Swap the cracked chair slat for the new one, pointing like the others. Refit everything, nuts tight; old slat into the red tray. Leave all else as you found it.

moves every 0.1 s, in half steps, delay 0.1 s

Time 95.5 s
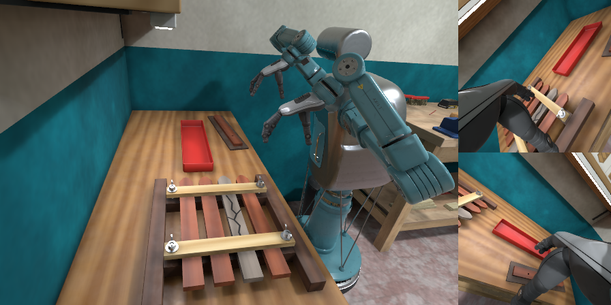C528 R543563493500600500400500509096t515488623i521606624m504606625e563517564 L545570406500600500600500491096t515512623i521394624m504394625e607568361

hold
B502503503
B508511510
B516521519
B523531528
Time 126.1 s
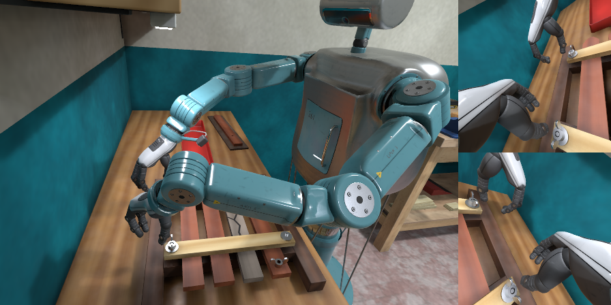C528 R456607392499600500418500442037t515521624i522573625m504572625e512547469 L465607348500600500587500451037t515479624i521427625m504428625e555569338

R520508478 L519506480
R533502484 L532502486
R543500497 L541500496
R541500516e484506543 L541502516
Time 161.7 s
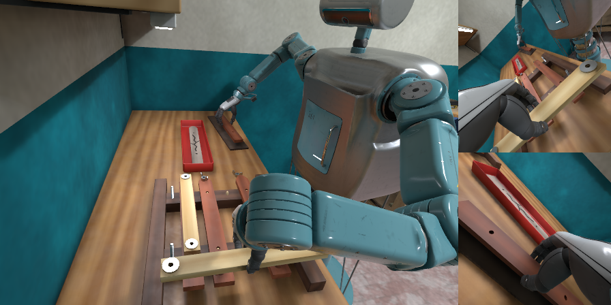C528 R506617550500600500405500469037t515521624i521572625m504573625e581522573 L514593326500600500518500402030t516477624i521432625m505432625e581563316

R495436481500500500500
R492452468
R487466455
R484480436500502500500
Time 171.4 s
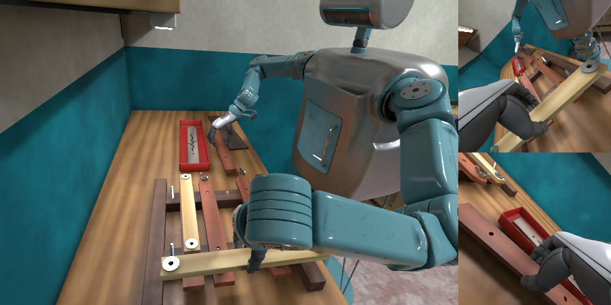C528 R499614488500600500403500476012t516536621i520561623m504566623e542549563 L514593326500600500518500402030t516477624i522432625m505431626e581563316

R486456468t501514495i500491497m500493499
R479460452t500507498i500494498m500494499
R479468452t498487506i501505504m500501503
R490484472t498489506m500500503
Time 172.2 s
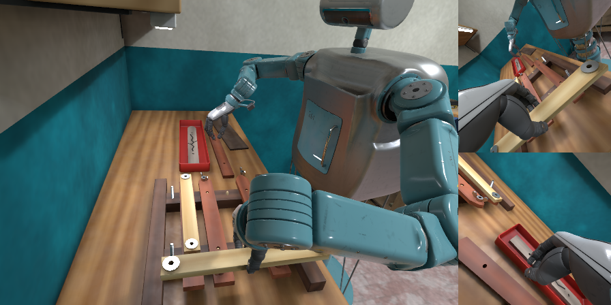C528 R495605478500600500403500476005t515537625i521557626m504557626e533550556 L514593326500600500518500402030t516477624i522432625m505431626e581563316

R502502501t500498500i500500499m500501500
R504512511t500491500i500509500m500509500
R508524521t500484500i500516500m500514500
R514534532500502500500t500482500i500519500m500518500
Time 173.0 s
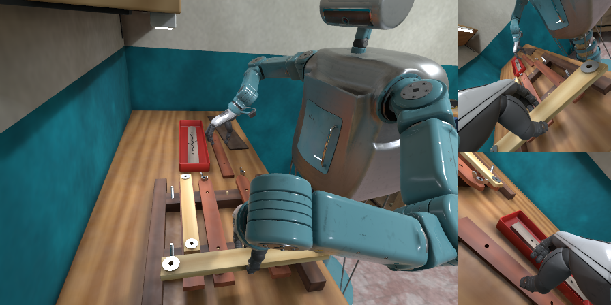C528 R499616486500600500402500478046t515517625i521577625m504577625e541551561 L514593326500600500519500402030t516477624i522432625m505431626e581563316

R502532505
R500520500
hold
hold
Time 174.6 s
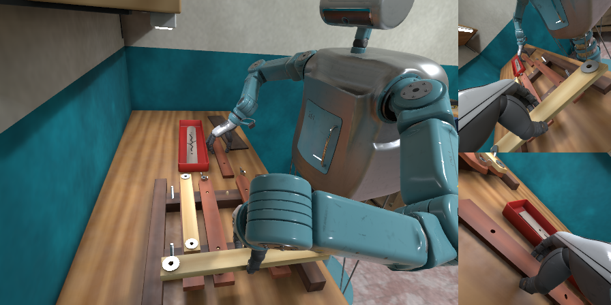C528 R500626488500600500402500479048t515516625i521578625m504578625e542555561 L514593326500600500518500402030t516477624i522432625m505431626e581563316

hold
Rt500507500i500495500m500495500
hold
Rt500507500i500495500m500495500
Rt500501500i500501500m500498500
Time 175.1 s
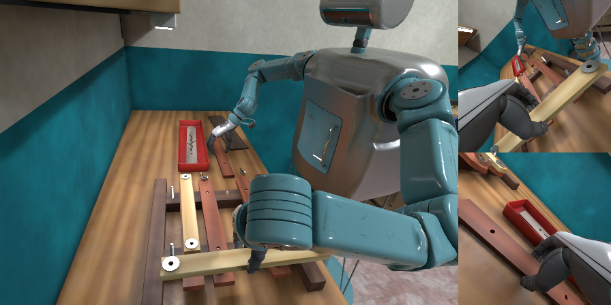C528 R500626488500600500402500479040t515520625i521574626m504575626e542555561 L514593326500600500518500402030t516477624i522432625m505431626e581563316

Rt501510498i500494499m500497499
Rt502520495i499488497m500494498
Rt502527492i499482496m500491497
hold
R500498500t502526492i500482496m501490497
R500496500
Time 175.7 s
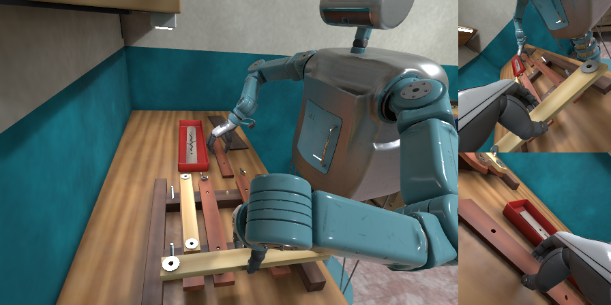C528 R500627488500600500402500479037t515523624i521574625m504574625e542555561 L514593326500600500518500402030t516477624i522432625m505431626e581563316

R498490499
R500484500
R500478500
R500472500
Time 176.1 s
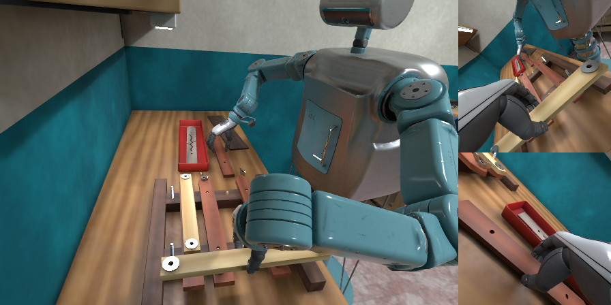C528 R499624488500600500402500479036t515523624i522573625m505574625e542554561 L514593326500600500518500402030t516477624i522432625m505431626e581563316

R500466500
R500464500
R500464500
R500468500
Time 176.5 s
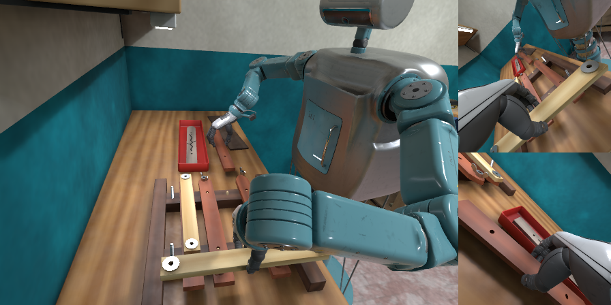C528 R499617488500600500402500479036t515523624i522573625m505574625e542551562 L514593326500600500519500402030t516477624i522432625m505431626e581563316

R500476500 Li499516496
R500484500
R500490500
hold
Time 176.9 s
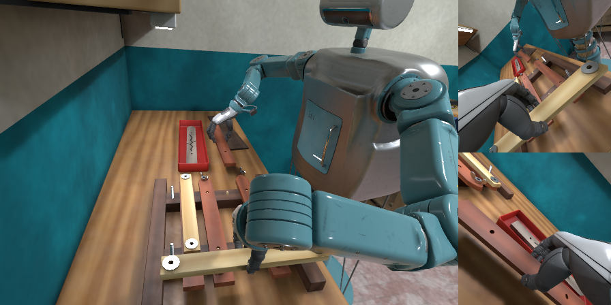C528 R499612488500600500402500479036t515523624i522573625m505574625e543549563 L514593326500600500519500402030t516477624i522432626m505431626e581563316

hold
hold
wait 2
R495490487
R488480473
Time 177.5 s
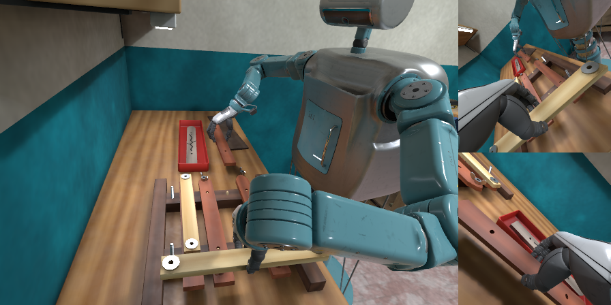C528 R499612488500600500402500479036t515523624i522573625m505574625e543549563 L514593326500600500518500402030t516477624i522432626m505431626e581563316

R483472458e458506471
R480466446
R483466432
R492472418
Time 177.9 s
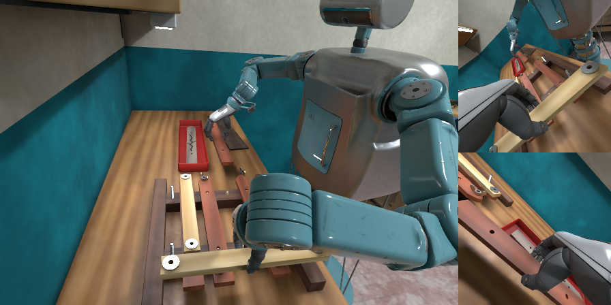C528 R496607479500600500402500479036t515523624i522573625m505574625e534551557 L514593326500600500518500402030t516477624i522432626m505431626e581563316

R502482409497502501500
R512492405e438528410
R518496403e442526401
R519498399e450524394
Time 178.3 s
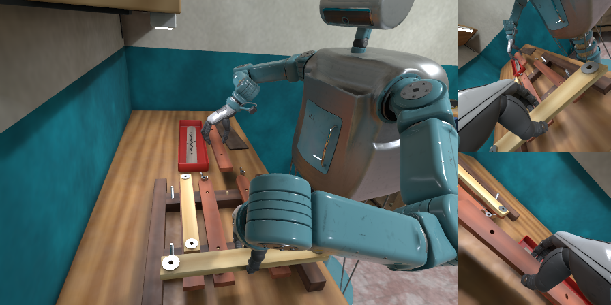C528 R496603460500600499402500480036t515523624i522573625m505574625e521557540 L514593326500600500518500402030t516477624i522432626m505431626e581563316

R520498398e460522389
R522500398e470520387
R522500398498502499500e480516389
R520498398e488512390
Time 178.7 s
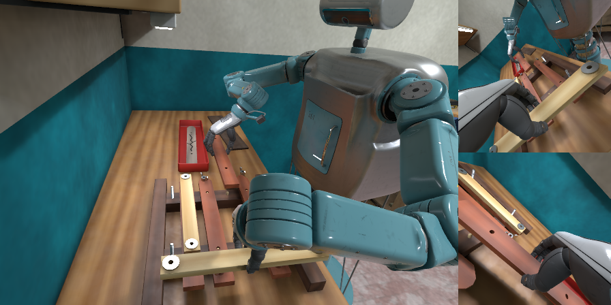C528 R501603436500600499402500480036t515523624i522573625m505574625e511563510 L514593326500600500518500402030t516477624i522432626m505431626e581563316

R520498398e496508392
R521500400e504504395
R519498399e511500398
R519498399497500501500e517498400
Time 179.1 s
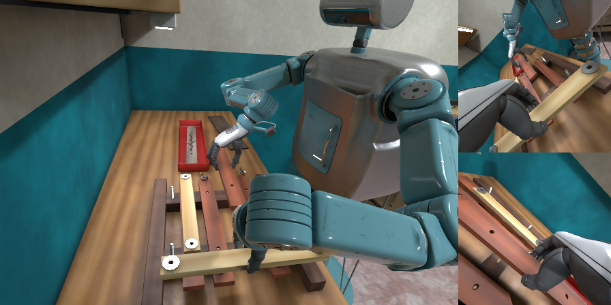C528 R505603414501600499402500481036t515523624i522573625m505574625e511564487 L514593326500600500518500402030t516477624i522432626m505431626e581563316

R521498400e521490405
R519500404e520470408
R518500412e516452418
R514500426e519462430
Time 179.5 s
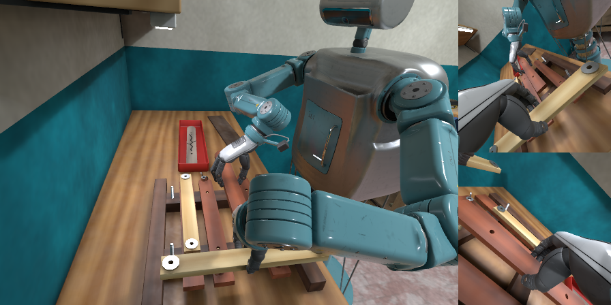C528 R509603395500600499402500481036t515523624i522573625m505574625e515561471 L514593326500600500518500402030t516477624i522432626m505431626e581563316

R511506444e522482449
R508516460e522500464
R504528476e521522481
R503538488
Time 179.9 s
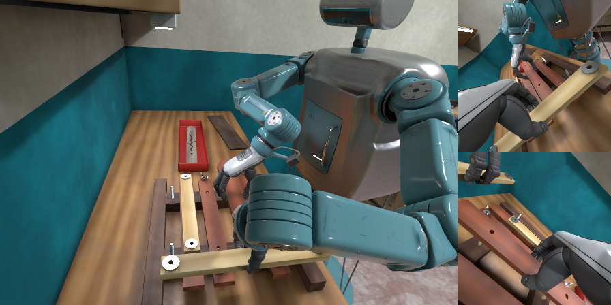C528 R512605382500600498402500481036t515523624i522573625m505574625e519556459 L514593326500600500518500402030t516477624i522432626m505431626e581563316

R502534494
R501528498t503526492
R500516500
hold
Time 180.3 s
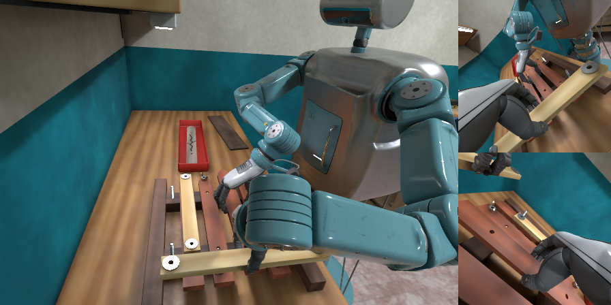C528 R512612380500600498402500481036t515523624i522573625m505574625e522561458 L514593326500600500519500402030t516477624i522432626m505431626e581563316

hold
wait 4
R500500500500502500500
R502502501
R502504501
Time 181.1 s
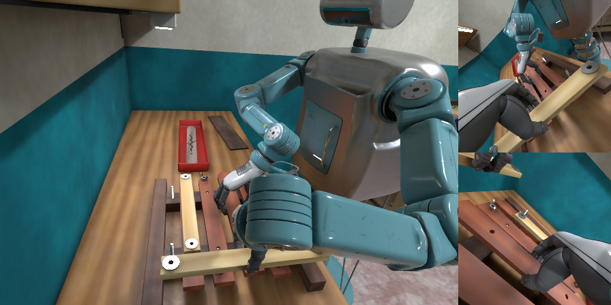C528 R512613380500600498402500482036t516523624i522573625m505574625e522561458 L514593326500600500518500402030t516477624i522432626m505431626e581563316

R500508500
R500510500
R500512500
R500512500
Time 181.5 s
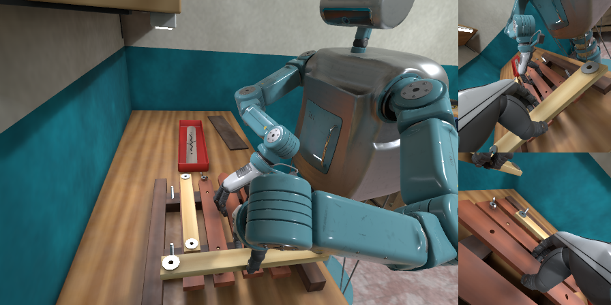C528 R512614380500600498402500482036t516523624i522573625m505574625e523562458 L514593326500600500518500402030t516477624i522432626m505431626e581563316

R500510500
R500508500
R500506500
R500504500
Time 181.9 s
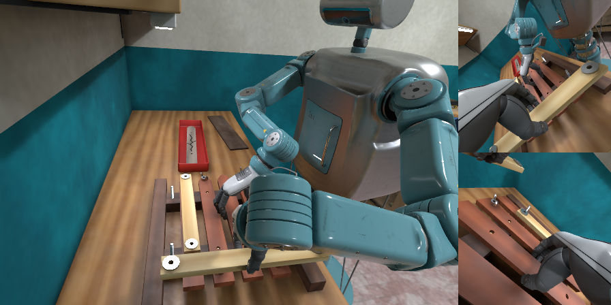C528 R512617380500600498402500482036t516522624i522573625m505574625e523563458 L514593326500600500518500402030t516477624i522432626m505431626e581563316

hold
R500504500
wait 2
Rt502513497i499491498m500495499
R502502501t500501500i500499500m500499500
R502500501t500499500i500501500m500501500
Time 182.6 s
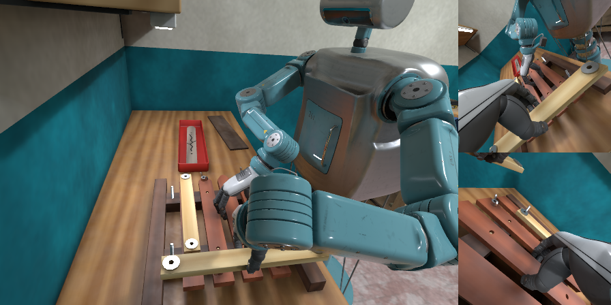C528 R512617380499600498402499482038t516521624i522574625m504574625e523563458 L514593326500600500518500402030t516477624i522432626m505431626e581563316

Rt500499500i500502500m500502500
R500496500t500499500i500502500m500502500
R500490500t500498500i500502500m500503500
R500476500
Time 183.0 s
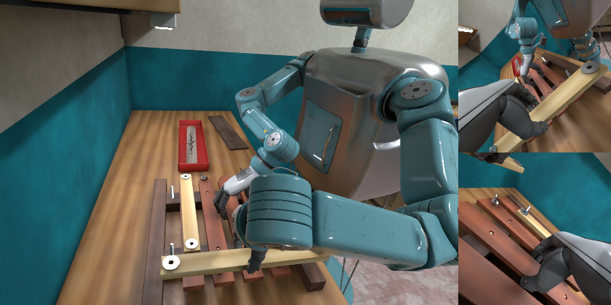C528 R512616380500600498402500482042t515519625i522576625m504576625e523563458 L514593326500600500518500402030t516477624i522432626m505431626e581563316

R497466501i501500500m500500499
R488466502t500498500i500499500m500498500
R480472502t500499500
R464482502i499500500m500499501e487480505
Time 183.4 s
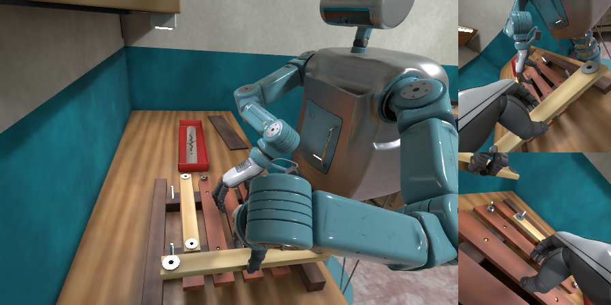C528 R511610380500600498402500482044t515518625i522576625m504576625e522561458 L514593326500600500518500402030t516477624i522432626m505431626e581563316

R448492504
R430496505502500501500
R420496505
R421496505502498501500
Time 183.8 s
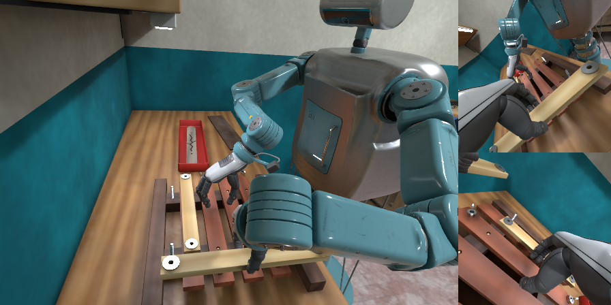C528 R498608381500600499402500482044t515517625i521576625m504576626e519557460 L514593326500600500518500402030t516477624i522432626m505431626e581563316

R428498506
R437500505
R448502504
R467506501
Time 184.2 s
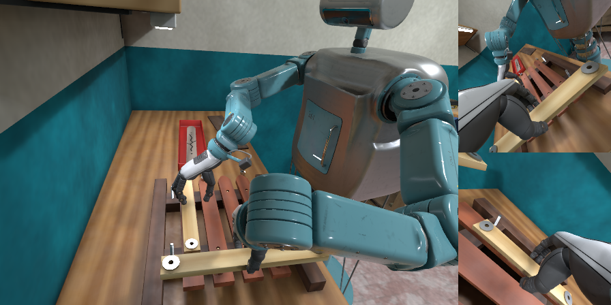C528 R483608382500600500402500481044t515517625i521576625m504576626e518555460 L514593326500600500519500402030t516477624i522432626m505431626e581563316

R482510501
R493510501500500500500
hold
hold
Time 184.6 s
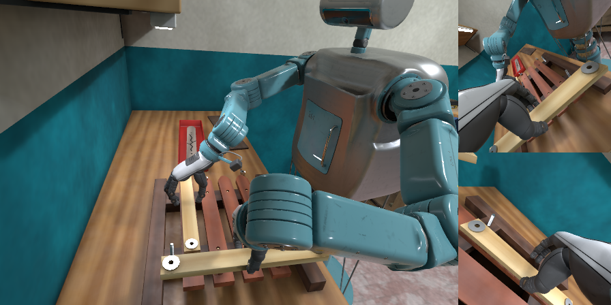C528 R480609382500600500402500481044t515517625i521576625m504576626e519556460 L514593326500600500519500402030t516477624i522432626m505431626e581563316

hold
hold
R502508501t500503500i500498500m500499500
R502514501t500507499i500496499m500497499
R502518501t500503500i500499500m500499500
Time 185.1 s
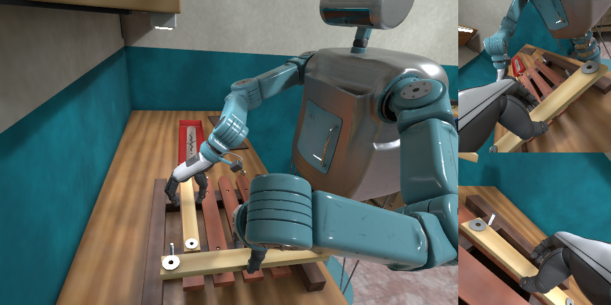C528 R480611382500600500402500481040t515520624i521574625m504575625e519557460 L514593326500600500518500402030t516477624i522432626m505431626e581563316

R500516500t500499500e502500496
R500512500
R500506500t500498500
R500504500
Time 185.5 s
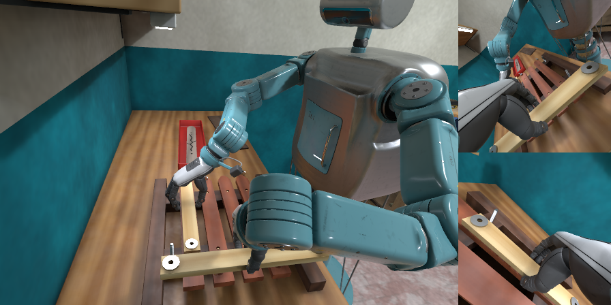C528 R480613382500600500402500481041t515519624i521575625m504575625e519557459 L514593326500600500519500402030t516477624i522432626m505431626e581563316

hold
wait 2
Rt500505500i500495500m500495500
hold
Ri500495500m500495500
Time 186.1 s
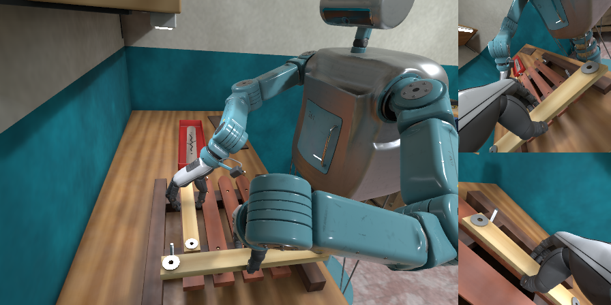C528 R480614382500600500402500481037t515521624i521573625m504572626e519557459 L514593326500600500518500402030t516477624i522432626m505431626e581563316

Rt500499500i500495500m500499500
Rt500509499i500494499m500497499
Rt501519495i499489497m500494497
Rt502528492i499485495m500491497
hold
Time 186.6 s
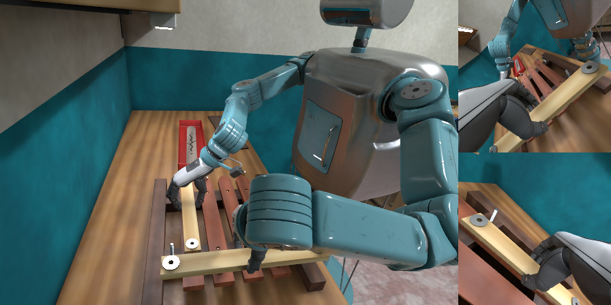C528 R480614382500600500402500481031t515523624i521569625m504570625e519557459 L514593326500600500518500402030t516477624i522432626m505431626e581563316

R500498500i499483495m500490497
R500494500
R500484500t503526492 L499500502
R500474500 L499500506
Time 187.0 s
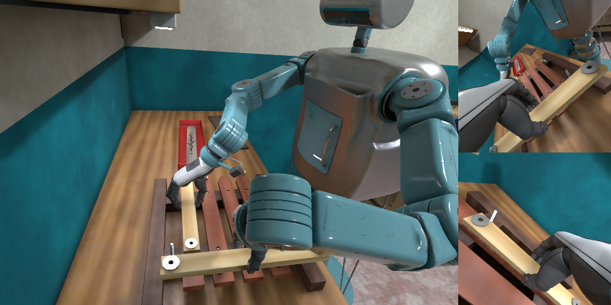C528 R480613382500600500402500481031t515524624i520569625m504569625e519557459 L514593326500600500519500402030t516477624i522432626m505431626e581563316

R500464500 L498502510
R502454501 L499502513
R505454504500492500500 L497502516
R510462511502480501500 L495502522
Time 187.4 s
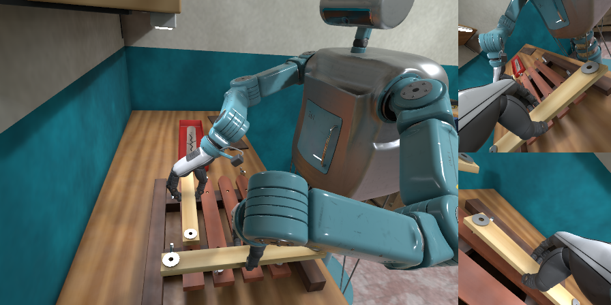C528 R480605383500600500402500480030t515524624i520569625m504569625e518554460 L514593329500600500518500402030t516477624i522432626m505431626e581564317

R515476520502466501500 L495506526
R522488525500452500500e467496566 L494506530
R524496525500444500500 L495506533i499517494m499509497
R525500528501440498500 L493508536
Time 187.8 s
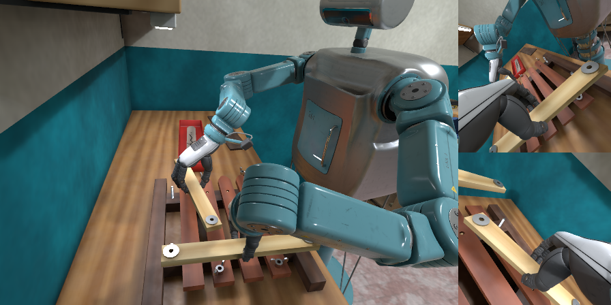C528 R484600387499600500412499453030t516524624i520569625m504569625e512552470 L513595334500600500518500402030t516477624i522432626m505431626e580565318

R524500525501438498500 L492508538
R522500525499438497500 L492508538
R522500525499440497500 L492508538
R522500525500440500500t501526491e492492544 L493506536
